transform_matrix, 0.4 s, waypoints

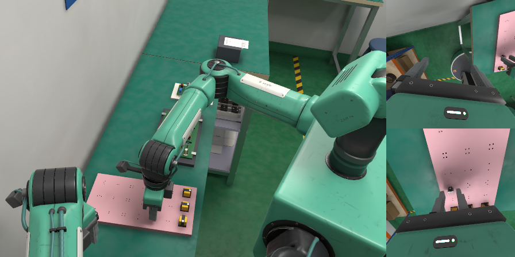R 438 82 55, 0 0 -100, 42 -91 0, 29. L 439 376 223, 0 0 -100, 0 -100 0, 110. Camera 109 632 915, 31 -69 -65, -86 -49 11
right matrix: 0.906 0.424 0.001 0.438 0.424 -0.906 -0.004 0.082 0.000 0.004 -1.000 0.055; gripper: 0.029
left matrix: 1.000 0.001 -0.002 0.439 0.001 -1.000 -0.001 0.376 -0.002 0.001 -1.000 0.223; gripper: 0.110

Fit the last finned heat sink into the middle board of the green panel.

right matrix: 0.899 0.437 0.001 0.438 0.437 -0.899 -0.003 0.082 0.000 0.004 -1.000 0.031
left matrix: 1.000 0.001 -0.001 0.439 0.001 -1.000 0.000 0.376 -0.001 0.000 -1.000 0.223
